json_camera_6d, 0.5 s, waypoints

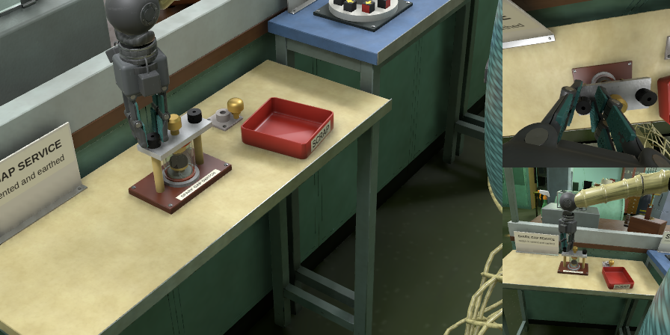R -179 -67 1471, 5 82 57, 89 -29 34, 25. Base. Camera 918, -6 -82 -58
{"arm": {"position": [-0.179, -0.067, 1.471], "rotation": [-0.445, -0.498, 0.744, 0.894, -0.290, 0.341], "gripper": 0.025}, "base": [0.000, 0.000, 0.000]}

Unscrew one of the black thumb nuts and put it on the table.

{"arm": {"position": [-0.187, -0.060, 1.463], "rotation": [-0.970, -0.097, 0.221, 0.236, -0.570, 0.787], "gripper": 0.000}, "base": [0.000, 0.000, 0.000]}
